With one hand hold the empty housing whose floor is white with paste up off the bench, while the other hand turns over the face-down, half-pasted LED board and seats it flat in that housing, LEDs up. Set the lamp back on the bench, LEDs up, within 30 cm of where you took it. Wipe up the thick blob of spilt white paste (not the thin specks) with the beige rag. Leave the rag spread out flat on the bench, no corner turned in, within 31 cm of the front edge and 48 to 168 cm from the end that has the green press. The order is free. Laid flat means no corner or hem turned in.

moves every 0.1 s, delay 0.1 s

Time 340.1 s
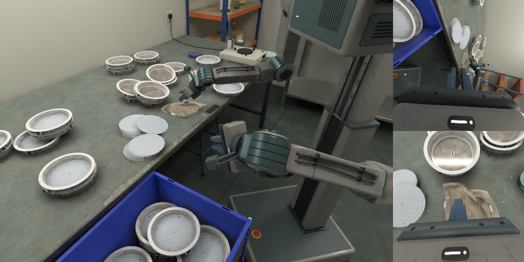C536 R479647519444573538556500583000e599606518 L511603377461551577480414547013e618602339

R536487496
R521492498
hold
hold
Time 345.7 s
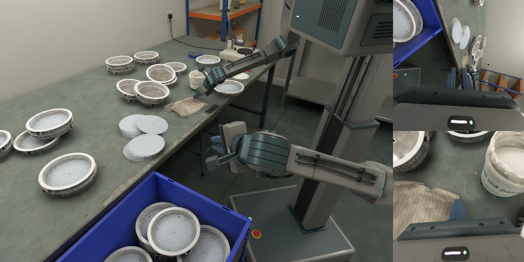C536 R495662553446576536556500583000e608590552 L511603377461551577480414547013e618602339

R506483501
R501475489
R499473477501500501500
R496472462502500502500
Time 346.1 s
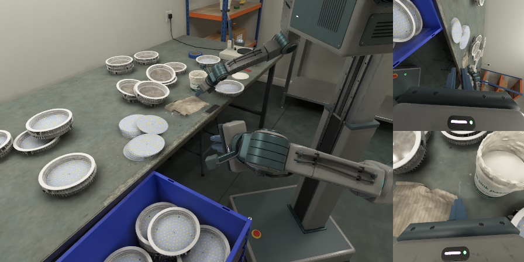C536 R497659554447577536556500583000e609587556 L511602378461551577480414547013e618602339

R494474450502500503500
R493475442502500504500
R493477439502500504500
R493477441502500504500
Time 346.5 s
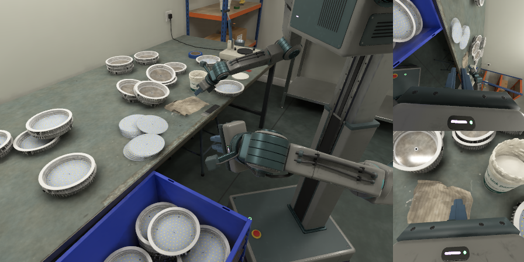C536 R496651540445575537556500583000e611593546 L511603378461551577480414547013e618602339

R493479445502500503500
R494482455502500503500
R496488467
R498492481
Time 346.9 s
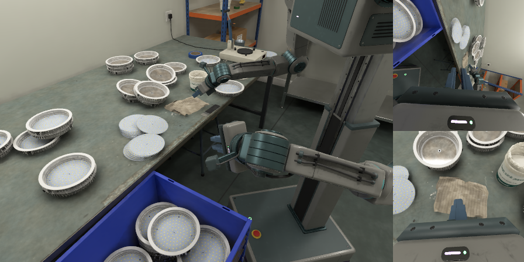C536 R494644522442572539556500583000e613602525 L511603377461551577480414547013e618602339

hold
hold
hold
hold
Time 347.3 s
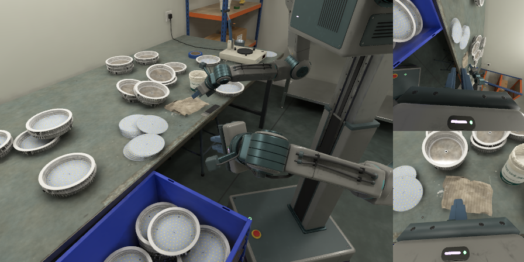C536 R493642517442571539556500583000e613603518 L511603377461551577480414547013e618602339

hold
R500501506500501499500
R498504514499501498500
R496507528497502496500
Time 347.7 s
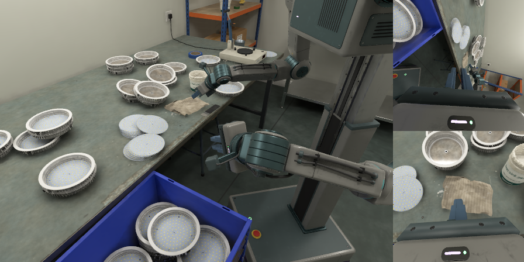C536 R493643517442571539556500583000e613603518 L511603377461551577480414547013e618602339

R494511540495502494500
R492513550493503492500
R491515555493504491500
R490515557493504490500
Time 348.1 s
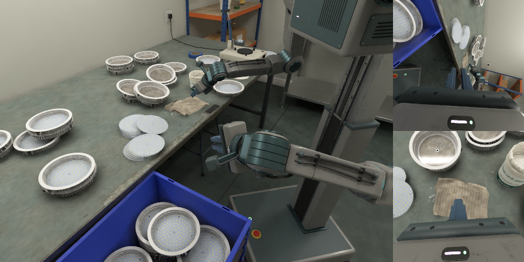C536 R491646528447576538558500582000e608600532 L511603377461551577480414547013e618602339

R491515557493504490500
R492515551493504491500
R494516544494503493500
R496518530
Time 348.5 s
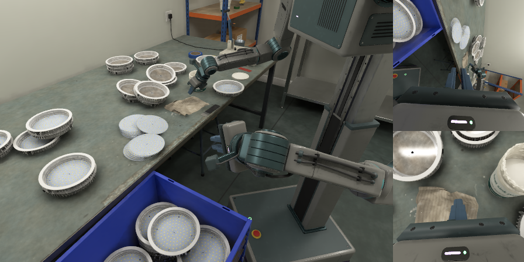C536 R488651546457584534561500579000e598592551 L511603378461551577480414547013e618602339

R499520519498501497500
R500520508
R501518502
R502513498
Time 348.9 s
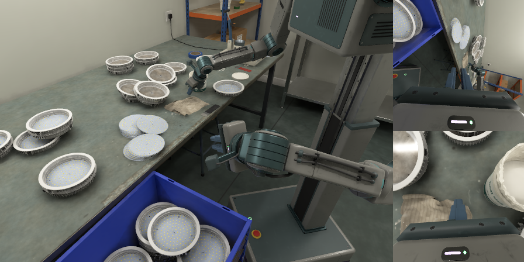C536 R486658554461587531563500578000e594590555 L511602378461551577480414547013e618602339

R504508496
R506503494
R509501493
R510500490
